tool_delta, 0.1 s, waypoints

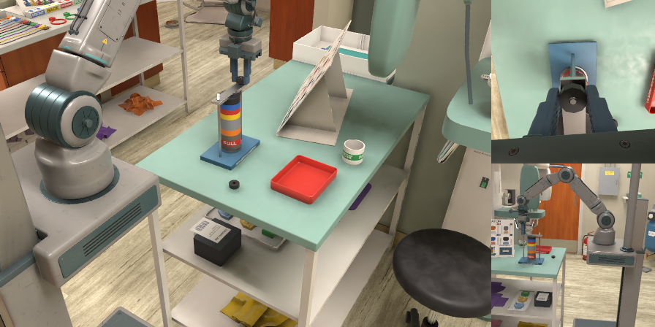R -12 597 1293, 0 100 0, 88 0 -47, 28. Base. Camera 820, 0 57 82, 100 0 0

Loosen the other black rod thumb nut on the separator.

R500500500500499467489 B500500500
